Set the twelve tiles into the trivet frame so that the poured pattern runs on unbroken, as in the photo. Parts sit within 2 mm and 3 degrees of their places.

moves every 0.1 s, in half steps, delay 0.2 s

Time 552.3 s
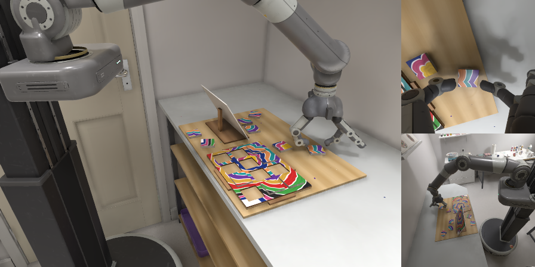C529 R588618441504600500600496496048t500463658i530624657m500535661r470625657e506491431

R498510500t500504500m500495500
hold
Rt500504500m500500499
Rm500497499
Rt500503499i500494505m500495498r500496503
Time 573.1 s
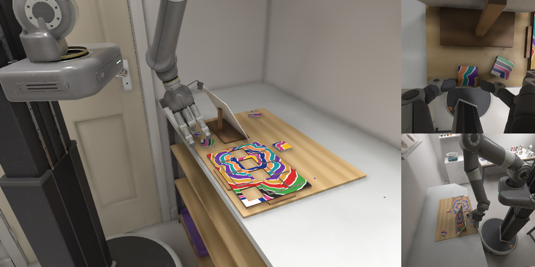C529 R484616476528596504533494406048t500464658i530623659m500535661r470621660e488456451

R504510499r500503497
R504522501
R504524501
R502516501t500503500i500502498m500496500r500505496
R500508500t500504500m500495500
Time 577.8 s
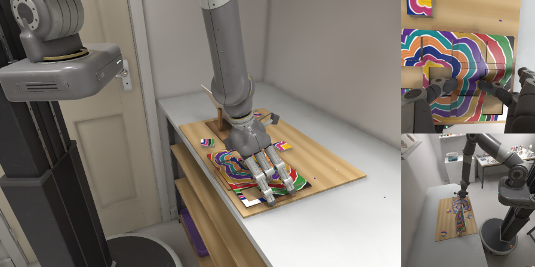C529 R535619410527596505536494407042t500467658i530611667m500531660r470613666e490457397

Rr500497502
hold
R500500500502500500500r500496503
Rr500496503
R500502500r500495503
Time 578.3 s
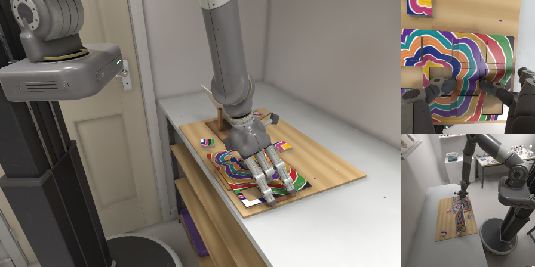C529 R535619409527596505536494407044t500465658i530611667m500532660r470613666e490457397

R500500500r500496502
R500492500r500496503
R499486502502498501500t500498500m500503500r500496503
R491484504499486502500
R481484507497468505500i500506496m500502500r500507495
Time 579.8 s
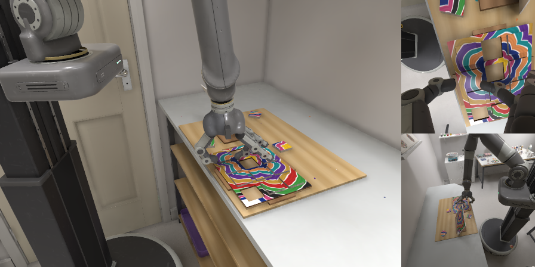C529 R510613420505599509596493528048t500463658i530625657m500535660r470620661e485448404

R455502534492416494500r500505496
R457502536494422493500r500504497
R464502538494428491500r500501498
R469504539493432489500
R472504544495440489500r500501499e494506607
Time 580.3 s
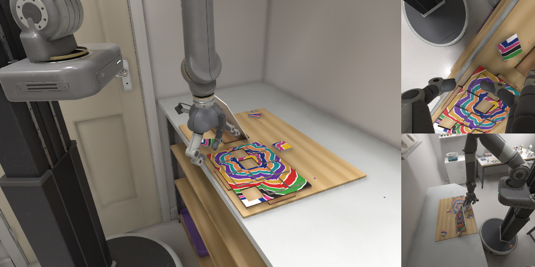C529 R498613429505600507546492588048t500463658i530625657m500535660r470624657e486446423

R479506547497448486500r500505496e489510604
R486508549497458482500r500505496e485518613
R491508554499466480500r500502498e480524617
R500508558498478478500
R508506562500488475500r500501499
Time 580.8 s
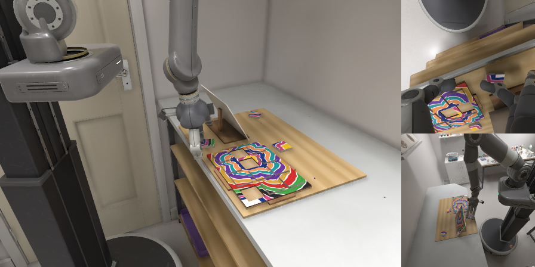C529 R493615443516598509499491600048t500463658i530625657m500535660r470624657e483449453

R512504557502498475500
R514502548500506477500
R511500534500508484500
R507500519502506491500
R504500507501502496500
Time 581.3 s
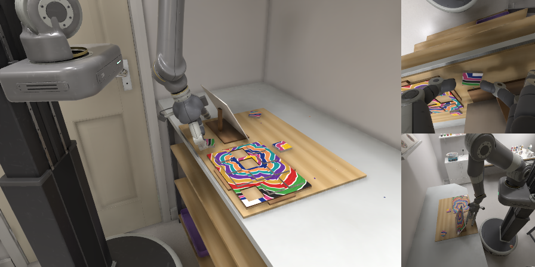C529 R497616457536593509495492600048t500463658i530625657m500535660r470623658e474456476

hold
hold
hold
R502512501
R505524503500502500500
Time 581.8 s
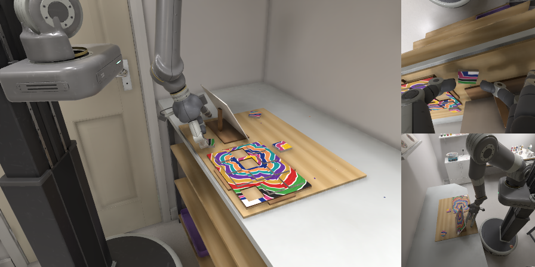C529 R497616458537592509496492600048t500463658i530625657m500535660r470624658e473456478

R502526501
R500518500t500503500m500496500r500501499
R500508498t500504500m500495500
hold
R500500500t500503500m500495500
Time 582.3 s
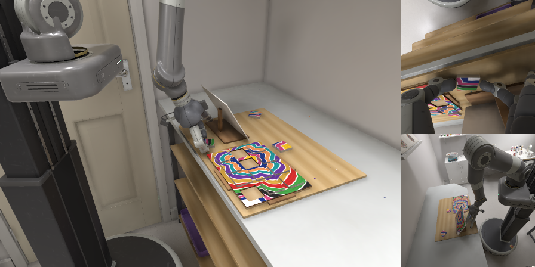C529 R498621458537592509497492600044t500465658i530625657m500532660r470623659e475462480

Rm500498499
Rt500503499i500497502m500497498r500499501
R500498500i500495504r500497502
R500488500t500503499i500495504m500497499r500496503
R500478498500498500500i500492506r500496503
R500478485500490500500i500492506r500493505
R499484471500480502500i500492505r500493505
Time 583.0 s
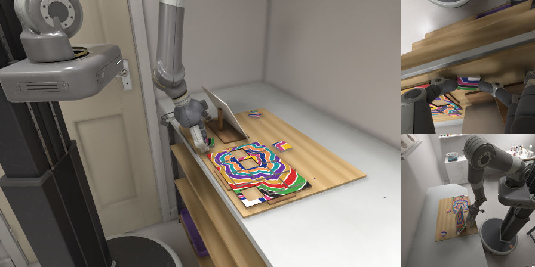C529 R498619458537592509497492600040t500467658i530620661m500530660r470619662e474459479

R505488453500468502500
R511488437502456501500
R513488431502452501500i500500501r500498501
R520490431502452501500
R523490434500450502500e532504438
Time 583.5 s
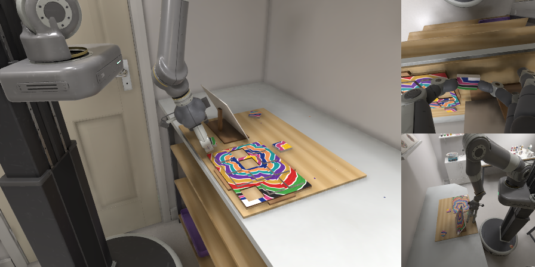C529 R499615447532593519468491594040t500467658i530610667m500530660r470612667e484457463

R525490436500450502500t500503499i500498501m500496499r500499501
R529492437500452502500i500499500r500498501
R531494436500452502500i500499501
R531496436499450502500i500498501r500498501
R530496439499450502500e522528480
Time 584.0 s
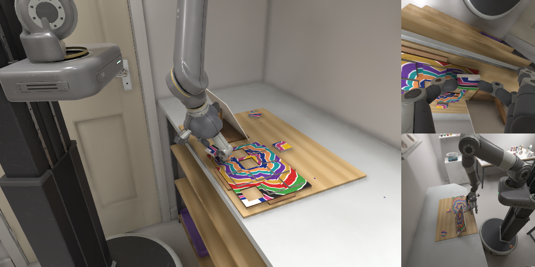C529 R506612429519593533429490569040t500468658i530610668m500530660r470609668e491459447

R532498440499452502500
R533500442499452502500
R535504442498452500500
R535506442498452500500
R535506442499452502500
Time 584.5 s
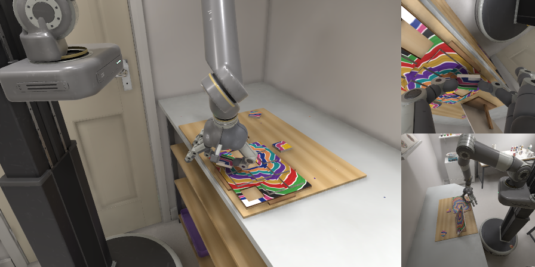C529 R514611412500593536405489529040t500468658i530608669m500530660r470608669e498468441

R535508442498450500500
R535510444500452500500
R536508446498454500500
R531508451498458500500e514542488
R525506461498466500500
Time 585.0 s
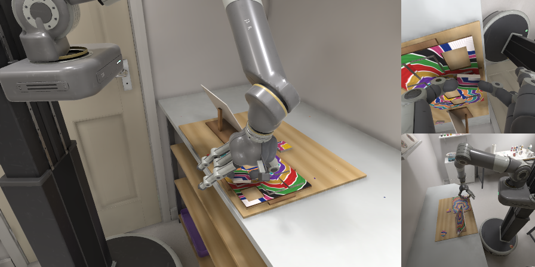C529 R524614396482593532402487482040t500468658i530608669m500530660r470608669e503480435

R516504473498478499500
R509504487500488498500
R503506497
R502508500
R500506500i500502499m500497499r500501500
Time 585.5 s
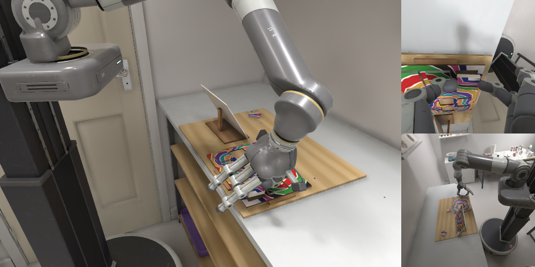C529 R528615388475593526410487459039t500468658i530608669m500530660r470608669e505486432

R498502500
hold
Rt500502499r500501499
hold
R500502498501502496500i500501500
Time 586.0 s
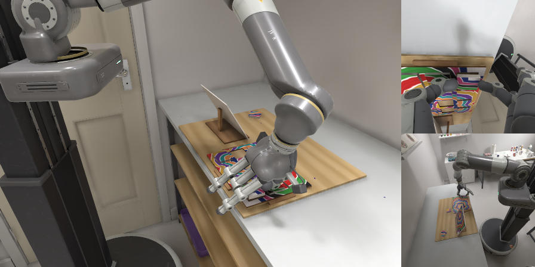C529 R528616388475594525409487459040t500468658i530610668m500530660r470609669e505486432

R500506498500506494500i500501499r500501499
R502504500i500501499r500502499
R503502503501502498500i500502499
R501504504508500498500i500503498m500498499r500502499
R500506500512500497500t500501499i500501499
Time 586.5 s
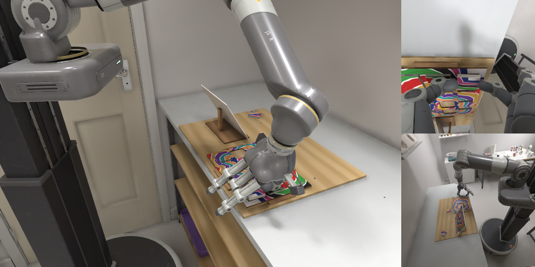C529 R529617388479594527408491462040t500468658i530612667m500530660r470612667e505486432

R500504498510500498500t500501500i500498501m500499500
R500502498t500499501m500501500r500499500
Rt500497501m500502500
hold
hold
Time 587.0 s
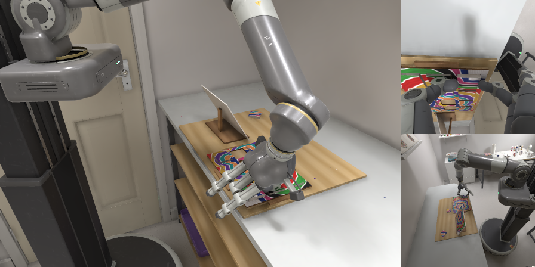C529 R529618388481593533408495461040t500468658i530611667m500532660r470611667e505486427

hold
Rt500497501
hold
Rt500497501
Rt500497501
Rt500497501
R500496500t500497501
R503488503498502500500t500495501m500502500
R515482519496514499500i500502498r500503499
R533480539493530498500t500498500i500505497r500505497
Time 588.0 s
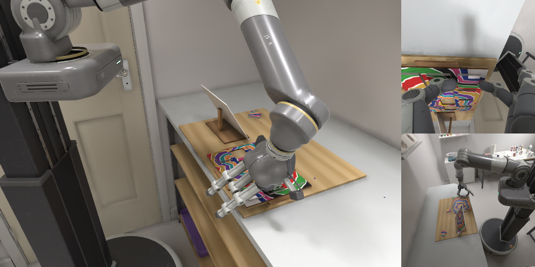C529 R529617388481593532408494462046t500464658i530611668m500533661r470611667e505485428

R553482563487548499500i500509494r500508494
R571484585483564498500t500501500i500509493r500508494
R576486596481572499500i500506494r500507494
R577488598482574501500i500505496r500505496
R569494592482568503500i500503497
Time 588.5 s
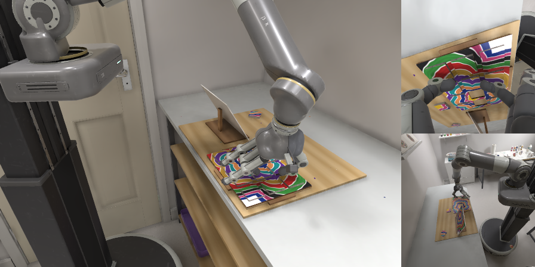C529 R545612407497597526401494511049t500462658i530619662m500535661r470623659e501477444

R563498585484562504500r500504496e476516585
R552502582487558505500i500505496r500503497
R543506580489554507500i500505496
R539510579489550507500i500508493r500504497
R527514580490550509500i500504496
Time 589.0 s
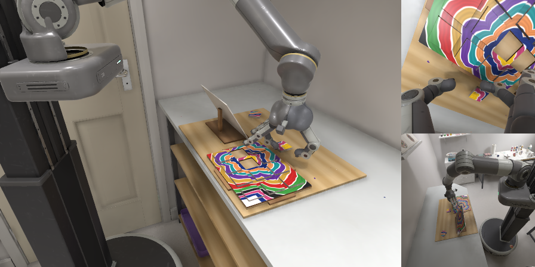C529 R561612430503599511425495566049t500463658i530621661m500535661r470622659e495481465

R507516583490552511500r500502498
R492514564494542508500
R487510536497524503500
R489506513499512502500
hold
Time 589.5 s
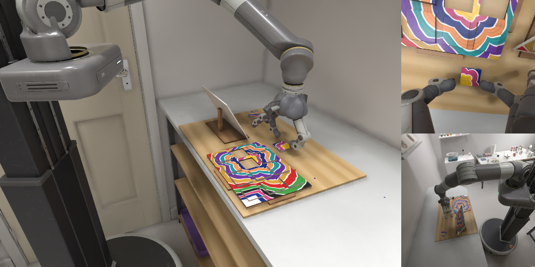C529 R563616448498600503456497590049t500463658i530625657m500535661r470625657e490488476

hold
hold
R501510498501500498500
R503520497
R501522498
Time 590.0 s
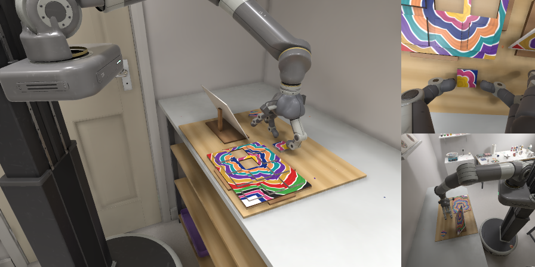C529 R562617449498600503458497591049t500463658i530625657m500535661r470625657e490489477

R501516498502500500500t500504500m500496500
R500508498t500505500m500495500
hold
Rm500495500
R500500502t500502499m500499499
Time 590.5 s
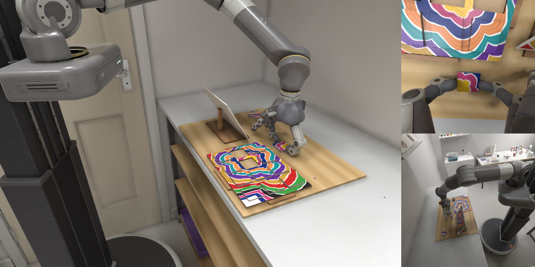C529 R562621448499600504459496591041t500466658i530625657m500531661r470625657e491491476

Rt500503499i500496504m500496498r500496503
R500500500i500493506r500493506
R500488500t500503499i500493506r500493506
R501476496500496500500i500493505r500492506
R505472478500482500500i500493505r500492506
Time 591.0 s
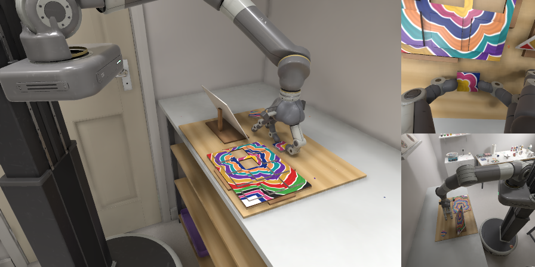C529 R562620448499600504458496591040t500467658i530619662m500530660r470619662e491490476

R509474454500464502500t500503499i500493505r500493505
R509478423500440502500i500493505r500494504
R502478404501422504500
R471482412499418504500e516464450
R440488433499420502500e503428448
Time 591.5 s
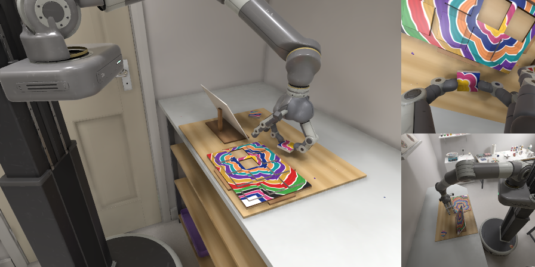C529 R564613433496600503424495564039t500467658i530610669m500530660r470609669e495487467

R417494459497420503500e491416455
R407500482497420503500e479430483
R404508498497424503500e473446507
R409514507497430503500
R425516507497442503500
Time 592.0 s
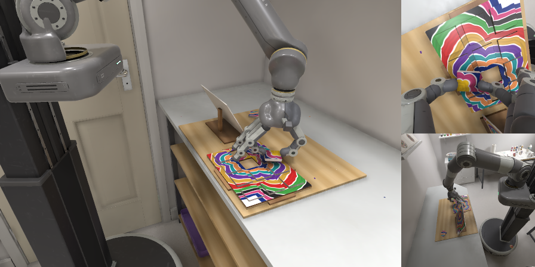C529 R542612422494600497400493494039t500467658i530609669m500530660r470609669e492468459

R452514504496462501500
R478510503498482500500
R493510504
R498510500
hold
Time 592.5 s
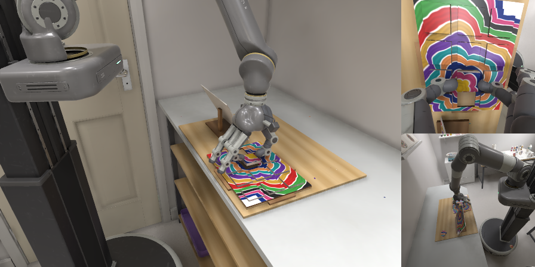C529 R531616424495600493407492463039t500467658i530609669m500530660r470609669e490465460

hold
hold
R498504500
R499508502499500502500m500497499
R501506504i500501499m500498499r500501499
R503502505502500500500i500503498r500502498
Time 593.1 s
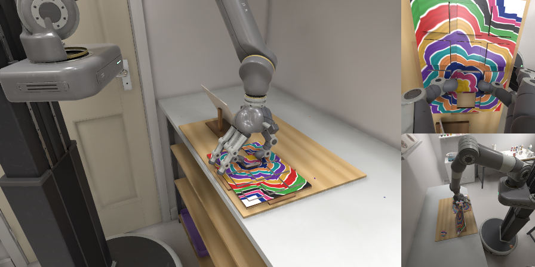C529 R531617424494600493407492464039t500467658i530609669m500530660r470609669e490466461

R500502502508500498500t500502499r500503498
R500504498512500497500m500498500
Rt500501500i500499500m500499500r500500501
R500502498504500499500t500499500i500498501m500501500r500497502
Rt500497500m500502499
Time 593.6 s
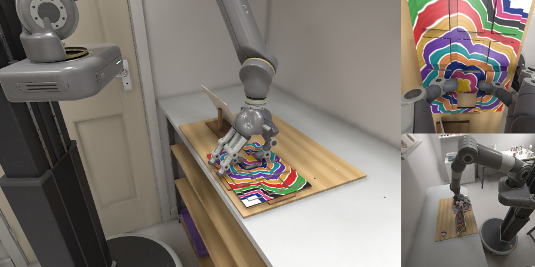C529 R531618424495600497407495463040t500468658i530611668m500531660r470612667e492465456

Rr500498501
Rm500501500
Rt500498501
R500498500t500498501
R500492500
R504486499t500496501m500502500
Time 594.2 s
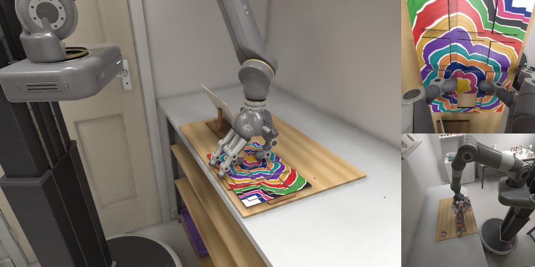C529 R531618424495600499407495463043t500466657i530609668m500533660r470609669e492464455

R525484500t500497500i500507495r500508495
R552484503t500498500i500511492r500512492
R584488522i500511492r500512491
R606488543i500509493r500508493
R605490570
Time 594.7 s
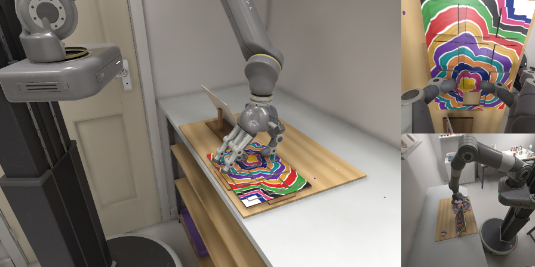C529 R539614425495600499407495463048t500463658i530617663m500534660r470618663e492467457

R594490592i500504497r500503497
R577492606
R563492616
R548496622
R536498627
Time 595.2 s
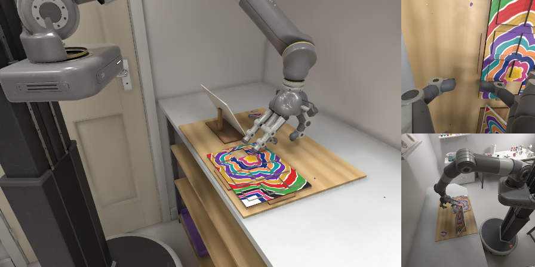C529 R564612448494600498407494463049t500463658i530625657m500535660r470624657e494481466

R524500628502510500500
R512502629504524499500
R498508629508540500500
R481510627512552499500
R457512616512558499500
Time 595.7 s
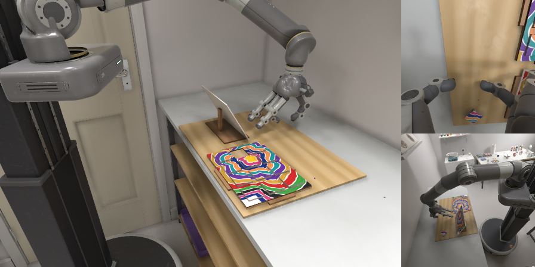C529 R571612484494600500403495475049t500463658i530625657m500535660r470624657e491492476

R436512605512558497500e455470551
R423512577510552498500
R422508549510542498500
R444506523506528499500
R469504508502514500500
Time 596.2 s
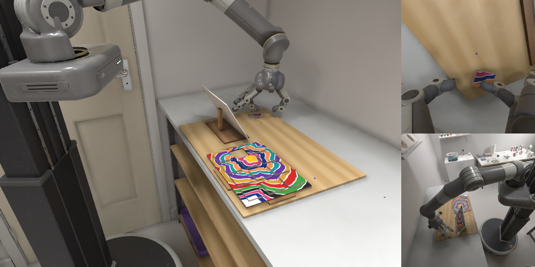C529 R556615512499599512404496526049t500463658i530625657m500535660r470624657e478485489

R488504501
hold
R500498500500500500500
hold
R502502500
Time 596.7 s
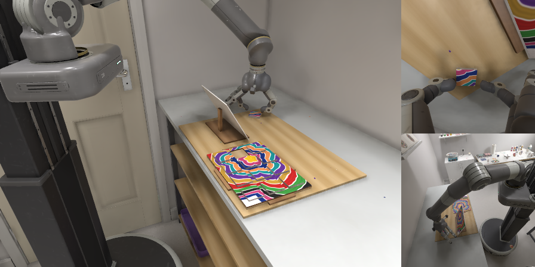C529 R550616514502599514407497536049t500463658i530625657m500535660r470624657e476482491

R504510499502500500500
R506518499
R506520499
R502518500t500504500m500496500
R500510500t500505500m500495500
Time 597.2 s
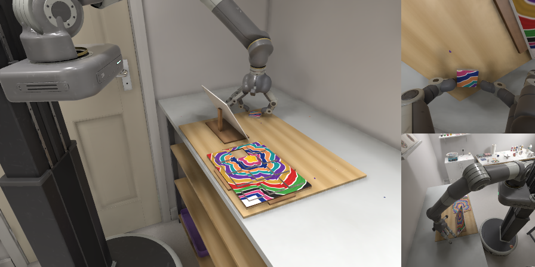C529 R551619514502599514407497536049t500463658i530625657m500535660r470624657e477485491

R500502500m500495500
Rm500495500
Rt500502499m500499499
Rt500503499i500497502m500497499r500496504
R500498500i500495505r500494505
R500488500t500503499i500494505r500493506
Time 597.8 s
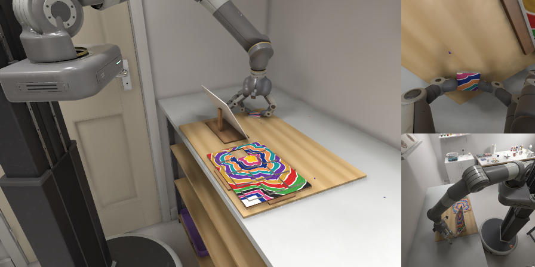C529 R551620514502599514407497536040t500467658i530625657m500530660r470624657e477486491

R503476497500498500500i500492506m500496499r500493505
R523476486500484502500i500492506r500492506
R543482466499466504500i500493505r500493505
R561486431497442505500i500494504r500493504
R566484396495426505500
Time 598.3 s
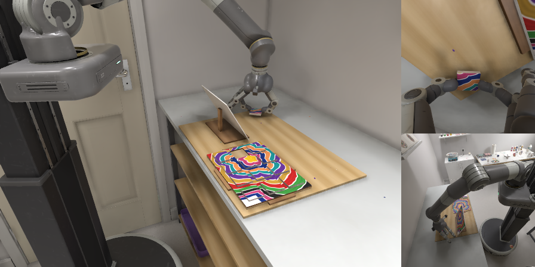C529 R554616512500599514404496528039t500468658i530614665m500530660r470614666e481486487

R555482375495428505500
R538486366497438503500
R521488365498460500500i500498501m500496498r500500501
R505490365498480500500
R484492366498492500500
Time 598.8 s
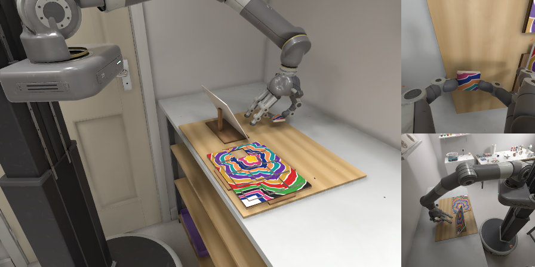C529 R568612481489599507406492468039t500468658i530609669m500530660r470608669e494488469

R463496369e506450457
R435500384
R409504401
R387508430
R376512457
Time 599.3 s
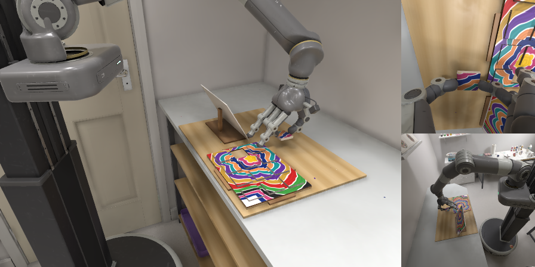C529 R558611446489599506408492462039t500468658i530607669m500530660r470608670e495474459

R382512481
R400512497
R435510502
R466508505
R488508503
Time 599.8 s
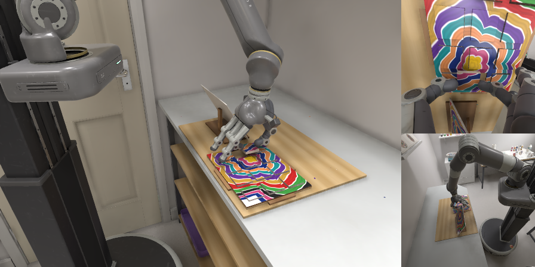C529 R528615437489599506408492462039t500468658i530607669m500530660r470608670e489462459

R496508501
R500506500
hold
hold
hold
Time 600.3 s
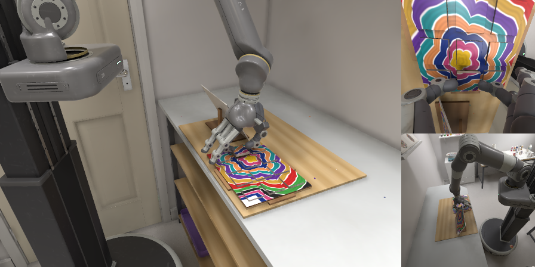C529 R525616438488599505408491462039t500468658i530607669m500530660r470608670e489463460

R500504500i500501500r500501499
R500506502500502498500i500502499m500497499
R501506504i500503498r500503498
R501502506t500502500i500503498r500503498
R501502504506500500500i500503498r500504498
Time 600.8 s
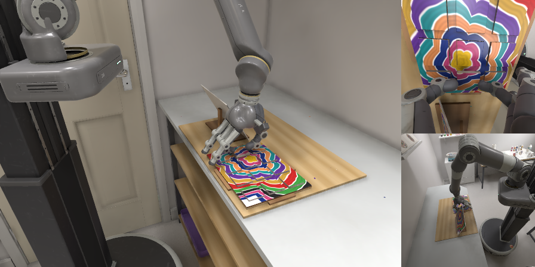C529 R525618438489599505407492463040t500468658i530609669m500530660r470609669e489464460

R500504500512500499500t500501500m500498499r500502499
R499504496510500498500i500499500m500499500r500499501
Rt500499500i500498501m500501500
Rt500497500m500502500r500498501
hold
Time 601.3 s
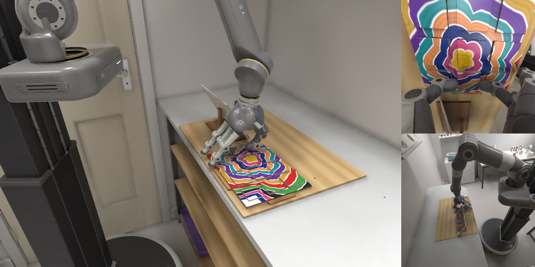C529 R525618438491599511407495463040t500468658i530610668m500531660r470611668e491463455

Rr500499500
hold
Rt500498501
Rt500498501
Rt500497501
hold
